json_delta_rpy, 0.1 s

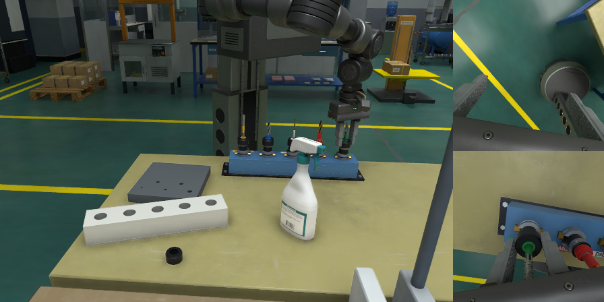R 432 -53 114, 0 0 -100, -33 -94 0, 34. L 376 510 441, 0 0 -100, 0 -100 0, 110. Base. Camera 991 -936 503, -72 56 -39, 61 79 0

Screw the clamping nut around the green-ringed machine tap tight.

{"right": {"rotation": {"roll": 0.1, "pitch": -0.1, "yaw": -12.1}, "grip": 0.22}}
